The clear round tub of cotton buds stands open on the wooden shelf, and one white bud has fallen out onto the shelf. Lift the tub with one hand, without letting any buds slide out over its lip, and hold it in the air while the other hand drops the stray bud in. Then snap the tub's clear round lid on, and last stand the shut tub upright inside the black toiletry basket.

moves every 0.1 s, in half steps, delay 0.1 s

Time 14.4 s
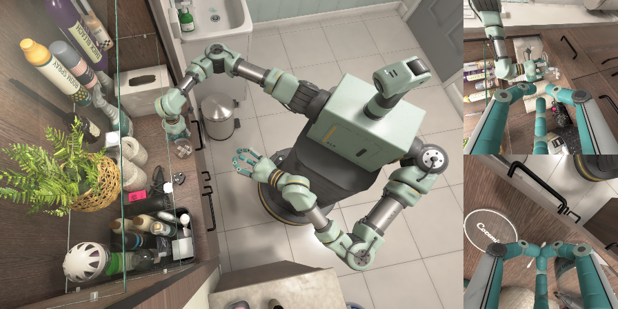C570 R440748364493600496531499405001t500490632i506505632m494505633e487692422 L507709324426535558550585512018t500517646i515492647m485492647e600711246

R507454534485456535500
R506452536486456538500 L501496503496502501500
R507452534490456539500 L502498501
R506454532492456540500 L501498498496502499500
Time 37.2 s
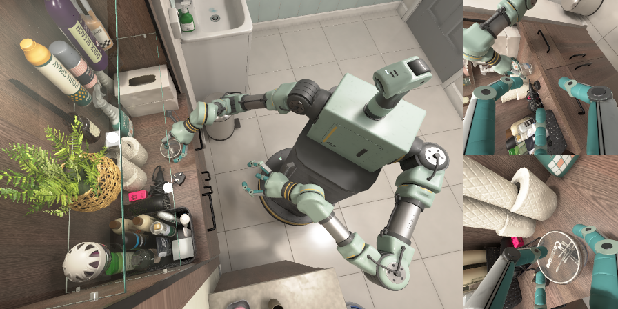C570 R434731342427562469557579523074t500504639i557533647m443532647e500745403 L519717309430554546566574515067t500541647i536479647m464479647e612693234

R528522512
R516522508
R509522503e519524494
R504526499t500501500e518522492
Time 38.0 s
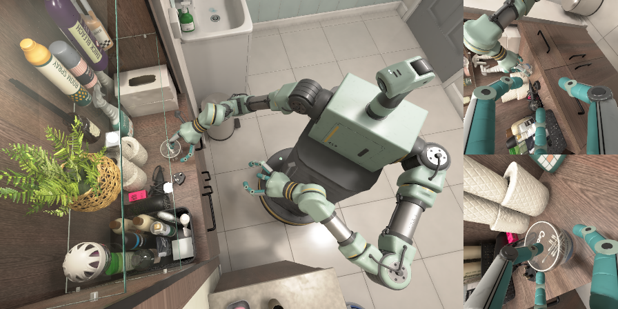C570 R439735344426559469555581522075t500496645i557533647m443532647e506751404 L520717309429553546566574515067t500541647i536479647m464479647e611693234

Rt500509496
hold
R491526497
R488502493
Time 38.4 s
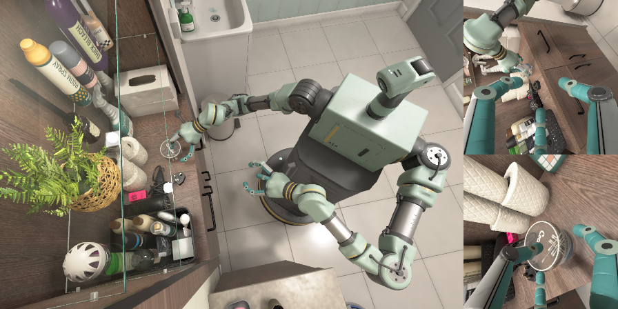C570 R439735344426559469555581522074t500496645i557533647m443532647e506751404 L520717309429553546566574515067t500541647i536479647m464479647e611694234

R484476492t500507497e464468493
R474468489e460464488
R474470489e469472487
R488478493e483482489
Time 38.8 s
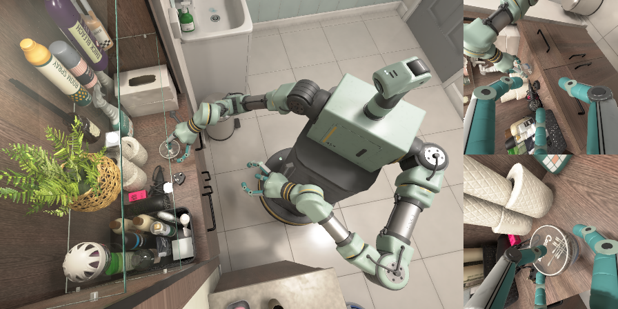C570 R434732342427562470557579523074t500503642i557533647m443532647e501747403 L518718309430554546566573515067t500541647i536479647m464479647e611694234

Re491492495
R504492501
R502496501 L502498501
hold
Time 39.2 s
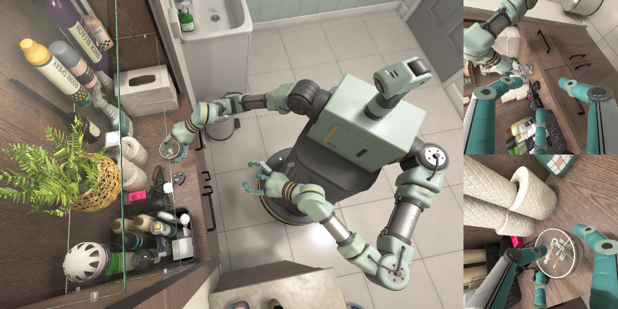C570 R433730342427562469557579523074t500503642i557533647m443532647e499745402 L519717309430554546566574515067t500541647i536479647m464479647e612693234

hold
Ri492496500m508496500 L504498501
R504496501i484491501m516491501
Ri484491501m516491501
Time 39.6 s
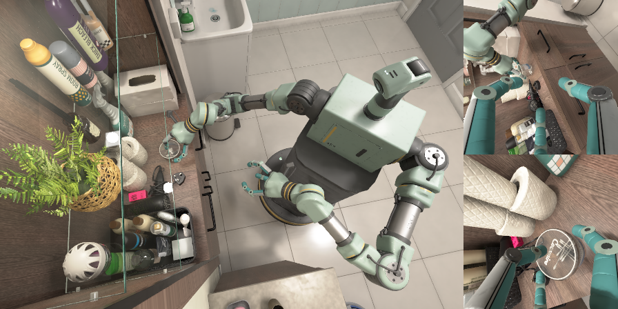C570 R433730342427562469557579523068t500503642i553531647m446530647e499745402 L519717309430554546566574515067t500541647i536479647m464479647e611693234

Ri484491500m516491500
Ri483493499m518494499
Ri483495499m517496499
Ri483497499m517498499
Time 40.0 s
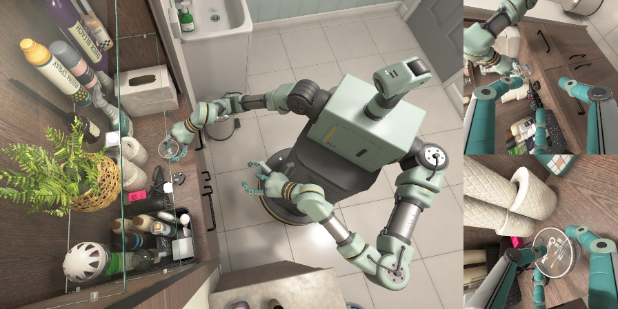C570 R433730342427562469557579523059t500503642i550524648m451524648e499745402 L519717309430554546566574515067t500541647i536479647m464479647e612693234

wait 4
R506496500
hold
hold
hold
R502476501502498501500
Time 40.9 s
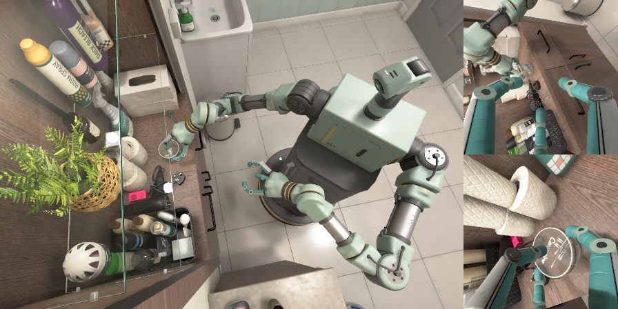C570 R433730342427562469557579523060t500503642i550524648m451524648e499745402 L519717309430554546566574515067t500541647i536479647m464479647e612693234

R506454496502496501500e473464499
R524438475505488504500e461448496
R544438450507478505500e457442495
R560440428511468506500e453434489
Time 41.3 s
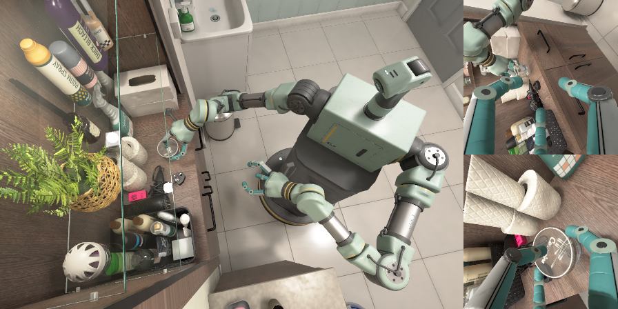C570 R436723339428561467555579528060t500503642i550524648m451524648e493736403 L519717309430554546566574515067t500541647i536479647m464479647e612693234

R566442417512464509500e454432481
R571446415512464509500e455434471
R572450413510466508500e458440457
R571454409504472506500e462450435
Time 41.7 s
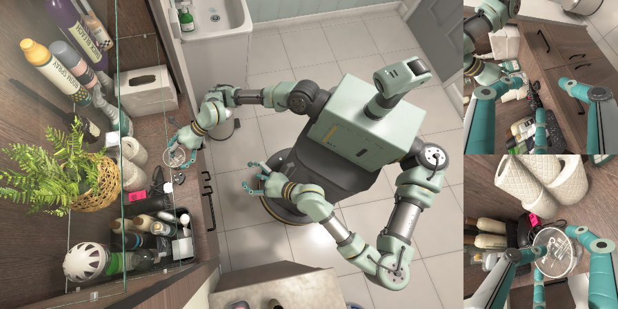C570 R446714325433561458544579543060t500503642i550524648m451524648e486726400 L519717309430554546566574515067t500541647i536479647m464479647e612693234

R569458402500480506500e466466411
R568466399494490504500e474478395
R567472397491496501500e484486379
R568474395489500500500e490484375
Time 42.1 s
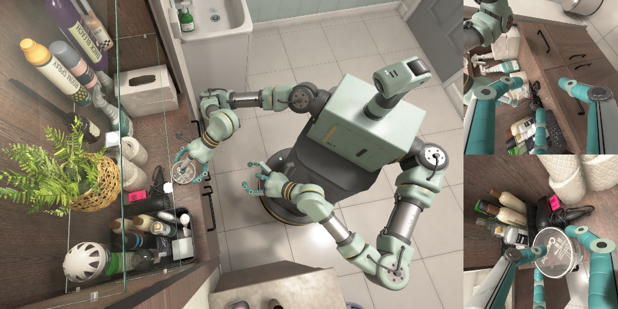C570 R458707307437559450535579550060t500503642i550524648m451524648e479717386 L519718309430554546566574515067t500541647i536479647m464479647e611693234

R568474395487502500500e494472381
R568474395487504500500e495458390
R567474397487504500500e502452394
R567476397488502498500e507452398
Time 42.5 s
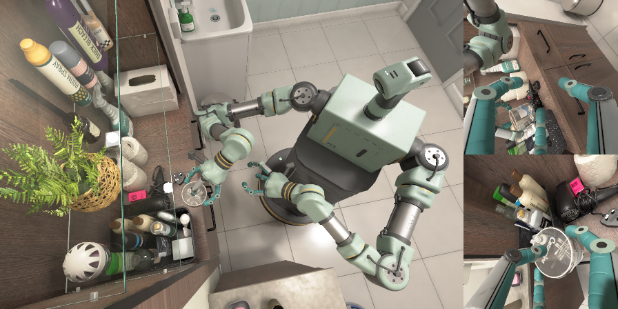C570 R471702284436555447536583542060t500503642i550524648m451524648e477709359 L519717309430554546566574515067t500541647i536479647m464479647e611693234

R566476399488502498500e515452399
R562478403490502498500e523458402
R557478412489502500500e529476408
R543484439e523492436
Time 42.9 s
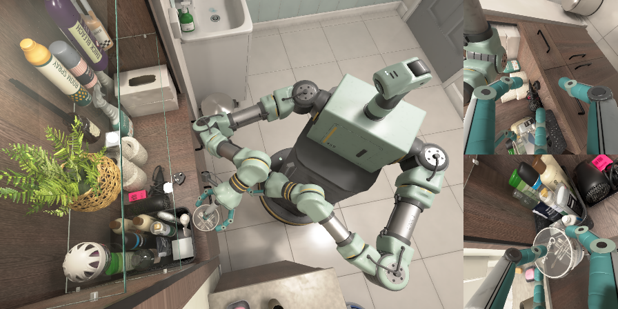C570 R482698265435552444538585536060t500503642i550524648m451524648e480700341 L519717309430554546566574515067t500541647i536479647m464479647e611693234

R527490467
R512494491498500499500
R506494500
hold
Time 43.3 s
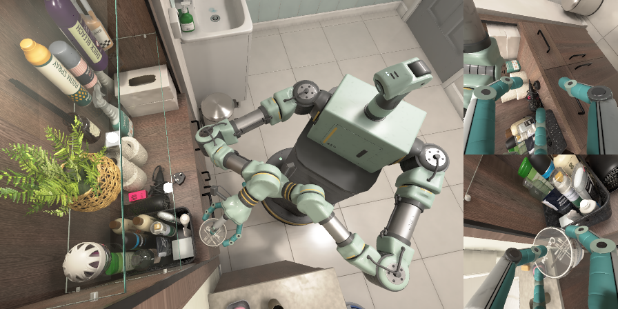C570 R486697258435550443538586533060t500503642i550524648m451524648e482699336 L519717309430554546566574515067t500541647i536479647m464479647e611693234

hold
hold
hold
hold
R498498499
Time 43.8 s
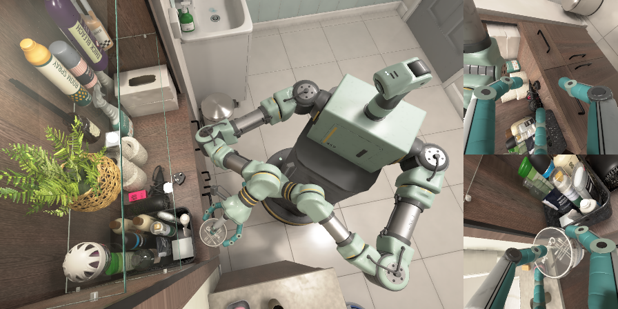C570 R486697258435550443538586533060t500503642i550524648m451524648e482699336 L519717309430554546566574515067t500541647i536479647m464479647e611693234

R468498488
R435500474497500501500
R412502466
R405502463
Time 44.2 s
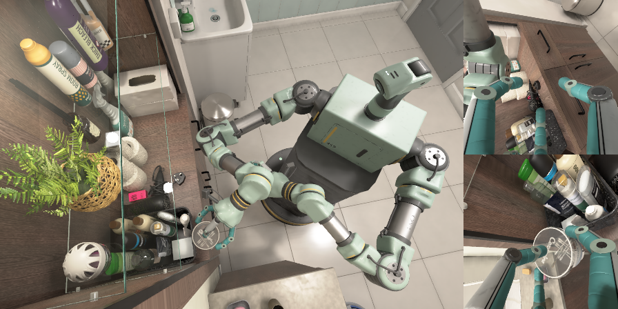C570 R476698254435550443538587532060t500503642i550524648m451524648e482704338 L519717309430554546566574515067t500541647i536479647m464479647e611693234

R407504464
R412510466500500500500
R432526476501500496500
R452542485503500491500
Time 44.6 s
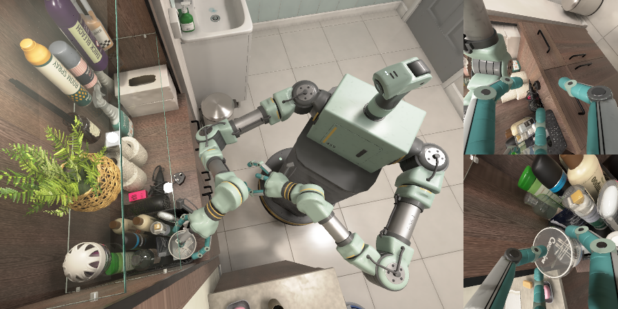C570 R459700247435551443539586533060t500503642i550524648m451524648e482705340 L519717309430554546566574515067t500541647i536479647m464479647e611693234

R473556492504500489500
R482558496504500489500
R491554497503498491500
R494546498503498492500
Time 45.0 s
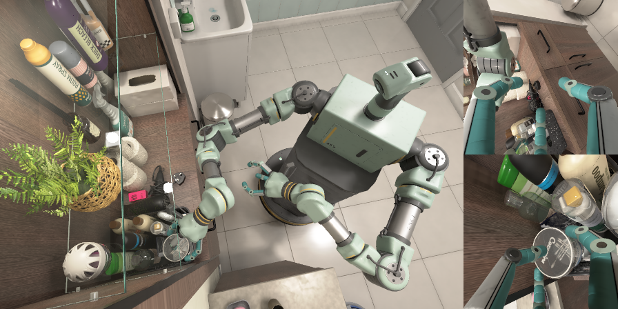C570 R454712246440557445545582535060t500503642i550524648m451524648e482708342 L519717309430554546566574515067t500541647i536479647m464479647e611693234

R498540499502500494500
R498536499502500494500
R498534499
R500532500501500496500
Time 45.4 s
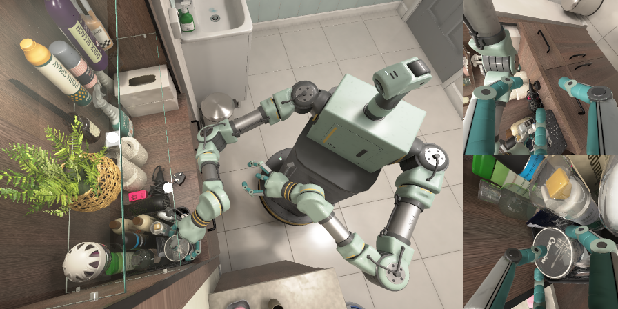C570 R453719246442560445548580536060t500503642i550524648m451524648e482711343 L519717309430554546566574515067t500541647i536479647m464479647e611693234

R501522503
hold
hold
R504500501500500500500
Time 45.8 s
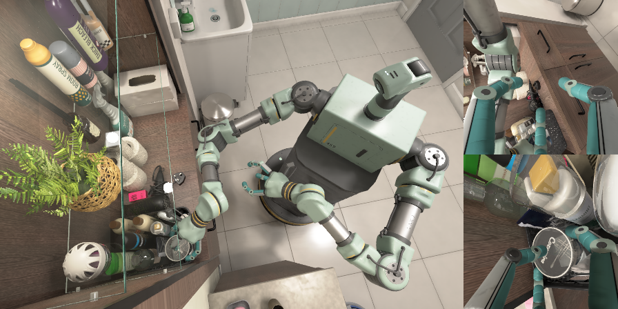C570 R453723246443561445549579536059t500503642i549524648m451523648e482712343 L519717309430554546566574515067t500541647i536479647m464479647e611693234

hold
Rt500489501i506503500m492505500
Rt500490501i509505500m489507500
Rt500486503i511507499m487508498
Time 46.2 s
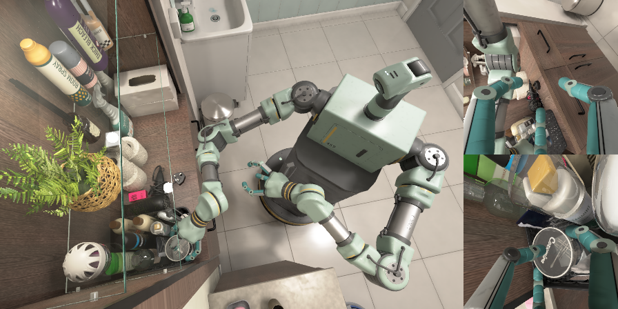C570 R453723246443561445550579536060t500498642i551525648m449523648e482713344 L519717309430554546566574515067t500541647i536479647m464479647e611693234

Rt500483505i506504499m485510497
Rt500482505i501501499m487511496
Rt500482504i494496500m489511497
R510500497t500483502i490494500m491512497
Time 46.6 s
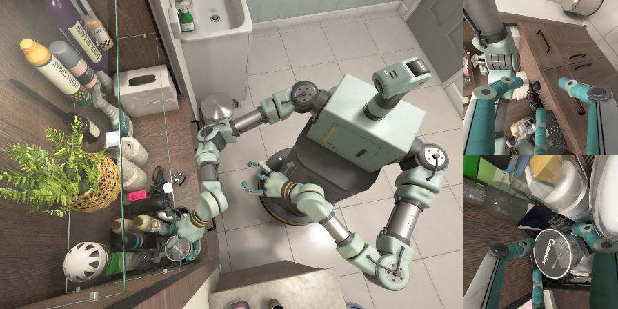C570 R452723246442561445550579535084t500476648i557529647m443525647e482712344 L519717309430554546566574515067t500541647i536479647m464479647e611693234

Rt500483501i488492500m494512497
Rt500483500m496512497
Rt500483499i500500501m497511498
Rt500483498i506504501m497510499
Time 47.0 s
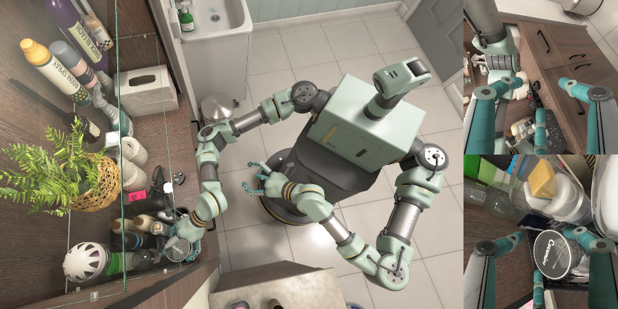C570 R452722246442561445550579535089t500455649i547522647m445526647e482712343 L519717309430554546566574515067t500541647i536479647m464479647e611693234

Rt500487498i509506500m497509500
Rm497508501
R509500499i502501500m497507501
R508488501i499499500m496506500
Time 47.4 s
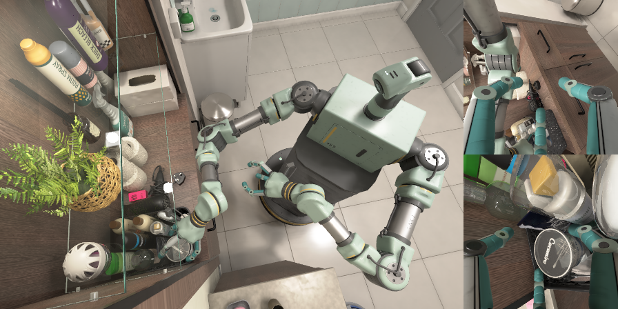C570 R452722246443561445550579535103t500442647i554527648m447526649e482712343 L519717309430554546566574515067t500541647i536479647m464479647e611693234

R511474504i498498500m495505499
R524460511m494503498
R536452519i499500500m495498497
R554454532i499501500m500497498
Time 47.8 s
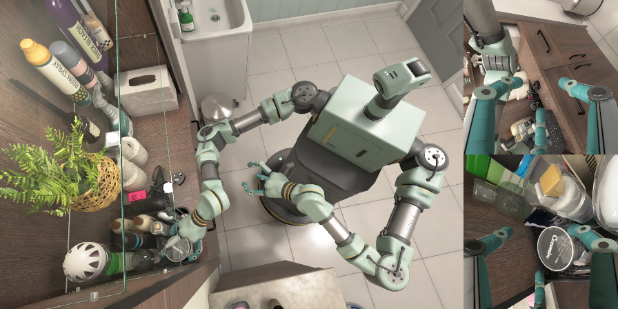C570 R456717247443561445549579536105t500442647i553526648m442530647e482710343 L519717309430554546566574515067t500541647i536479647m464479647e611693234

R569460544i499503499m504499499
R589472549499500502500m504502500
R601482545497500503500i500504499
R605488540496500505500i500502500m502502501
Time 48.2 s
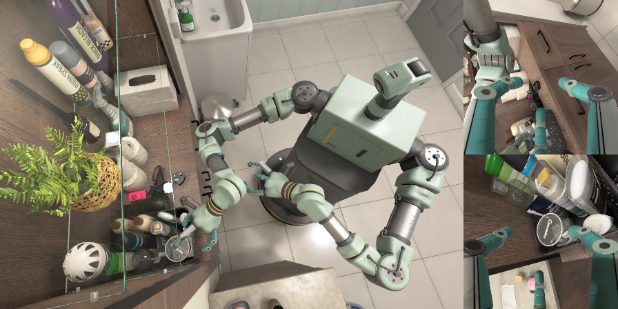C570 R471711256442560444548580535103t500442647i552529647m445530646e480708346 L519717309430554546566574515067t500541647i536479647m464479647e611693234

R596490535496500505500e505500485
R570494523e506502483
R542496513
hold
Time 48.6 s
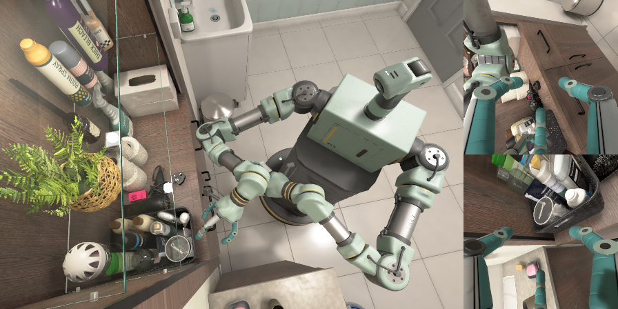C570 R484711260441557443546582534104t500442647i552530647m446531647e481708343 L519717309430554546566574515067t500541647i536479647m464479647e611693234

R508496503
hold
hold
hold
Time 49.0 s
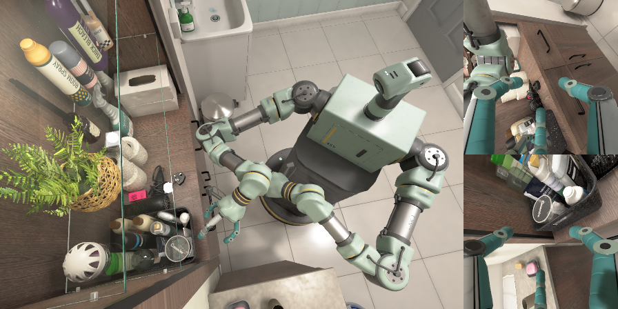C570 R484711261441557443547582534104t500442647i552530647m446531647e481708343 L519717309430554546566574515067t500541647i536479647m464479647e611693234

hold
hold
hold
hold
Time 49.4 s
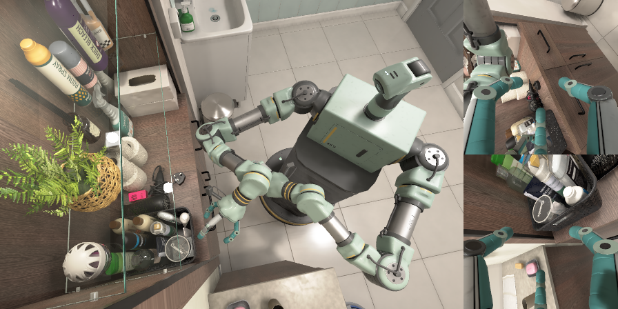C570 R484710261441557443547582534104t500442647i552530647m446531647e481707343 L519717309430554546566574515067t500541647i536479647m464479647e611693234

hold
hold
hold
hold
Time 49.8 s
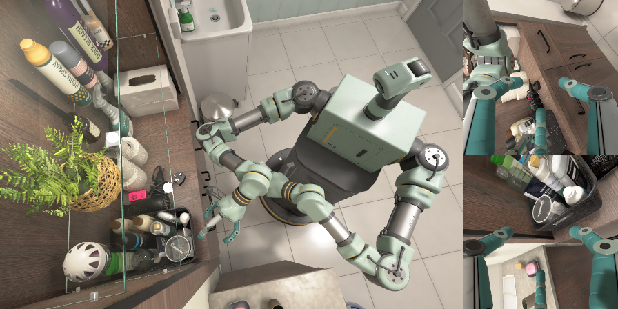C570 R484710261441557443547582534104t500442647i552530647m446531647e481707343 L519717309430554546566574515067t500541647i536479647m464479647e611693234

done
